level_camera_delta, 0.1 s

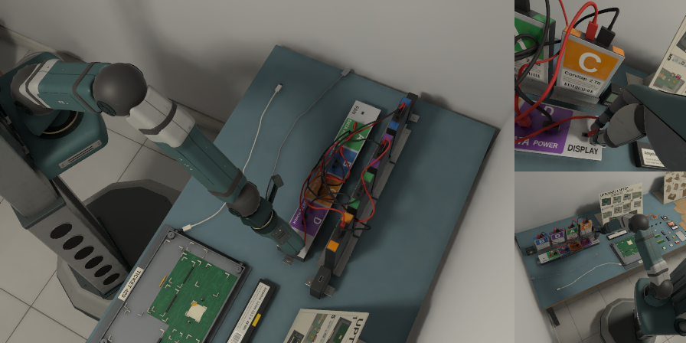R -11 1369 490, 10 96 25, 65 13 -75, 0, tips 9 35 126, 17 50 125, 6 44 65. Base. Camera 1431, -7 89 45, 100 7 0

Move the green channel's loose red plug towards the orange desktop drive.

R500501499500500500500t507514497i501492497m500500500 B500500500
